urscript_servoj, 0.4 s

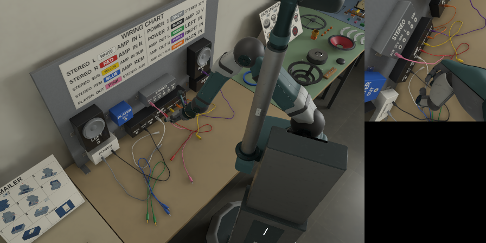R joints -86 42 117 -15 122, 83 575 219, -45 76 -47, 68 -5 -74, 11, tips 17 29 106, 17 65 108, 6 43 74. Torso joints 803. Base. Camera -746 165 1326, 60 23 -77, 36 -93 0
servoj([-1.4956, 0.7378, 2.0494, -0.2645, 2.1294])
rq_move(227)
set_thumb([0.017, 0.029, 0.106])
set_index([0.017, 0.065, 0.108])
set_middle([0.006, 0.043, 0.074])
set_torso([0.803])
set_base([0.000, 0.000, 0.0000])

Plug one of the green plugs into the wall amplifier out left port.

servoj([-1.5118, 0.8849, 2.0109, -0.4296, 1.7231])
set_index([0.017, 0.065, 0.107])
set_middle([0.006, 0.044, 0.073])
set_base([0.000, 0.000, 0.0006])
